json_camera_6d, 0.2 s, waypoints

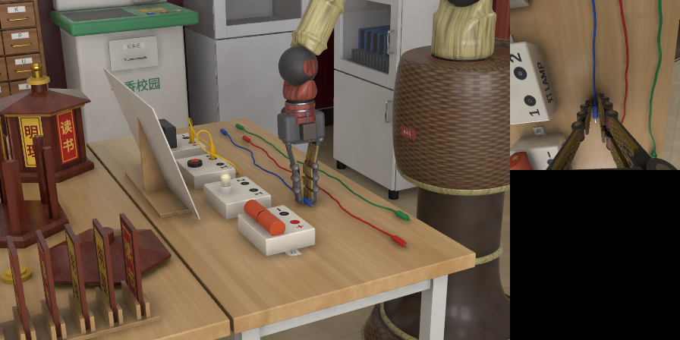R 108 50 1607, 6 96 27, 94 -15 32, 12. Camera 1407, -3 -94 -35
{"arm": {"position": [0.108, 0.050, 1.607], "rotation": [-0.348, -0.230, 0.909, 0.935, -0.152, 0.320], "gripper": 0.012}}

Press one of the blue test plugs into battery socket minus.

{"arm": {"position": [0.107, 0.052, 1.608], "rotation": [-0.354, -0.233, 0.906, 0.934, -0.142, 0.328], "gripper": 0.000}}
